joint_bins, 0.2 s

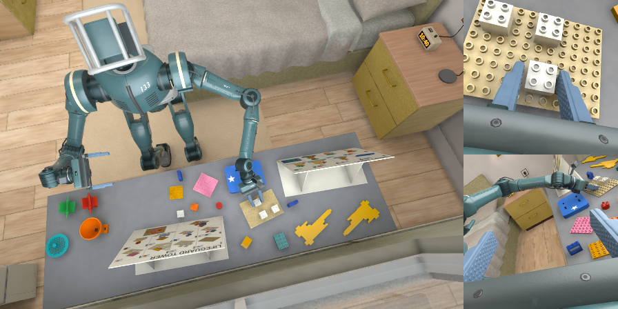R joints 31 30 1 110 -66 85 -23, 415 -139 301, 1 99 -11, 95 -4 -30, 110. L joints 63 61 -81 83 -142 40 59, 621 433 23, 71 16 -69, 22 -97 0, 39. Torso joints 294. Base. Camera 827 287 1256, -36 6 -93, 21 98 -2

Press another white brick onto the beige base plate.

128 128 128 128 128 128 128 255 128 128 128 128 129 128 127 105 128 128 128 128
